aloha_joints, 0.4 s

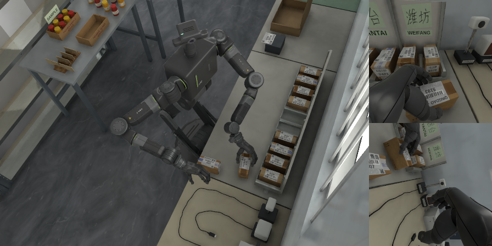R joints 105 112 -117 121 -106 23 145, 372 -483 193, 48 -31 -82, 74 64 20, 69, tips 15 5 124, 21 89 125, 4 89 125, -12 90 121, -27 91 109. L joints 67 -8 -100 74 -162 66 -41, 491 -219 85, 23 -57 -79, -92 -38 1, 66, tips 15 -6 124, 21 -88 126, 4 -87 125, -12 -88 122, -28 -90 109. Torso joints 368. Base. Camera 862 -909 1888, -39 34 -86, 79 60 -12
[1.174, -0.141, -1.742, 1.287, -2.833, 1.159, -0.722, 0.69, 0.015, -0.006, 0.124, 0.021, -0.088, 0.126, 0.004, -0.087, 0.125, -0.012, -0.088, 0.122, -0.028, -0.090, 0.109, 1.824, 1.952, -2.048, 2.106, -1.849, 0.405, 2.529, 0.72, 0.015, 0.005, 0.124, 0.021, 0.089, 0.125, 0.004, 0.089, 0.125, -0.012, 0.090, 0.121, -0.027, 0.091, 0.109, 0.368, 0.000, 0.000, 0.000]

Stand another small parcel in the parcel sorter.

[1.146, -0.154, -1.762, 1.242, -2.863, 1.127, -0.703, 0.55, 0.015, -0.013, 0.124, 0.021, -0.081, 0.126, 0.004, -0.078, 0.125, -0.012, -0.080, 0.122, -0.027, -0.090, 0.109, 1.824, 1.952, -2.048, 2.106, -1.849, 0.405, 2.529, 0.72, 0.015, 0.004, 0.124, 0.021, 0.089, 0.125, 0.004, 0.088, 0.125, -0.012, 0.090, 0.121, -0.028, 0.091, 0.109, 0.368, 0.000, 0.000, 0.000]
